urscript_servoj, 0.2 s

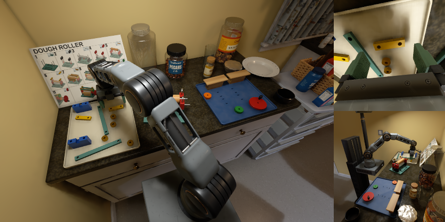R joints -25 43 70 0 68 25, 569 240 63, -1 0 -100, 1 -100 0, 94. Torso joints 520. Base. Camera 12 142 602, 59 -20 -78, -32 -95 0
servoj([-0.4401, 0.7515, 1.2177, 0.0020, 1.1790, 0.4292])
rq_move(0)
set_torso([0.520])
set_base([0.000, 0.000, 0.0000])

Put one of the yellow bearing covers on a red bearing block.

servoj([-0.4423, 0.7621, 1.2369, -0.0048, 1.1436, 0.4432])
set_base([0.000, 0.000, -0.0002])
